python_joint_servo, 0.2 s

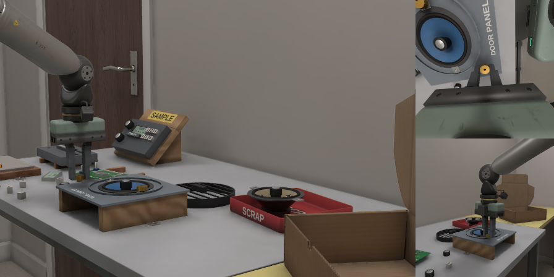R joints 7 -5 23 126 2 59 -68, 358 99 86, 0 0 -100, -99 13 0, 21. Torso joints 361. Camera -320 -1270 408, 60 79 -16, 80 -60 0
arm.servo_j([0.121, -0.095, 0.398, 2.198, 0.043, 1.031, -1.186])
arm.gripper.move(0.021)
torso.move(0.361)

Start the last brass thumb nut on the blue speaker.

arm.servo_j([0.104, -0.074, 0.376, 2.143, 0.031, 1.067, -1.445])
arm.gripper.move(0.000)
